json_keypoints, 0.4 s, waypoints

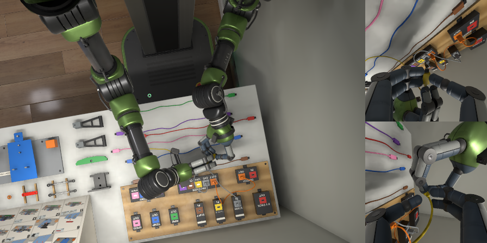R 512 77 132, -17 95 -25, -7 24 97, 13, tips 0 -16 129, 12 15 131, -12 15 131. L 502 82 122, 65 -24 -72, 64 70 33, 8, tips 0 13 129, 12 -12 130, -12 -12 130. Base. Camera 461 -22 1401, -7 2 -100, 18 98 0
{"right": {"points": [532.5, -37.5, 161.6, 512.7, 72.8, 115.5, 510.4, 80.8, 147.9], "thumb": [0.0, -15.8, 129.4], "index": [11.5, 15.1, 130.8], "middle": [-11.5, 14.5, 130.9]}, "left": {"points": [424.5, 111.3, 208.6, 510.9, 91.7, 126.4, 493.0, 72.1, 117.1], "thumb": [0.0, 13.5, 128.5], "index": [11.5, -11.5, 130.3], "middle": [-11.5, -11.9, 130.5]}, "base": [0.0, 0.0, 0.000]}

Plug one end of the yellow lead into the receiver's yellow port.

{"right": {"points": [530.6, -27.6, 158.6, 510.4, 82.8, 113.2, 508.3, 90.6, 144.6], "thumb": [0.0, -13.4, 129.5], "index": [11.5, 12.8, 130.8], "middle": [-11.5, 12.1, 131.0]}, "left": {"points": [424.3, 111.1, 208.6, 508.1, 88.6, 125.1, 495.4, 74.7, 118.4], "thumb": [0.0, 9.7, 126.3], "index": [11.5, -7.5, 128.3], "middle": [-11.5, -8.2, 128.8]}, "base": [0.2, -0.1, 0.000]}
